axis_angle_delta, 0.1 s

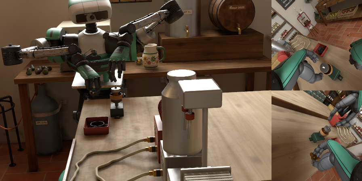R 442 49 73, -1 0 -100, 68 73 -1, 13, tips 15 29 124, 24 58 126, 7 56 125, -10 43 56, -22 42 51. L 539 171 173, 0 0 -100, -94 34 -1, 44, tips 15 -17 124, 23 -76 126, 7 -77 125, -10 -40 65, -21 -39 59. Base. Camera 2283 372 640, -95 -6 -29, -6 100 -4

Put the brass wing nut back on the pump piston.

right position: 0.0 0.1 0.1; gripper: 0.0; thumb: 0.1 0.7 -0.2; index: -0.2 -0.7 -0.2; middle: 0.0 0.0 0.0; ring: 0.0 0.0 0.0; little: 0.1 -0.1 0.1
left position: -1.1 2.6 1.0; rotation: -0.33 0.80 -0.50 0.4; thumb: 0.0 0.0 0.0; index: 0.0 0.0 0.0; middle: 0.0 0.0 0.0; ring: 0.0 0.0 0.0; little: 0.0 0.0 0.1
base: 0.0 0.0 0.0
